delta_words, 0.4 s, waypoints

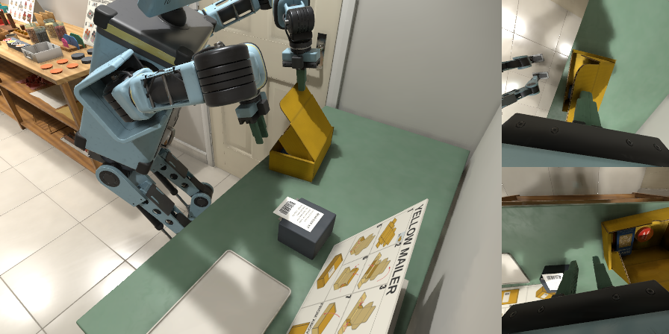R 30 536 795, 28 95 -13, 42 0 91, 28. L 169 467 991, 12 99 -5, 89 -13 -43, 0. Base. Camera 715, 0 64 77, 100 0 0

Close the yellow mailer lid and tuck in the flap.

R right 9 down 4 near 10 tipleft 1 L left 7 down 6 near 1 tipaway 0 open 1 B500500500
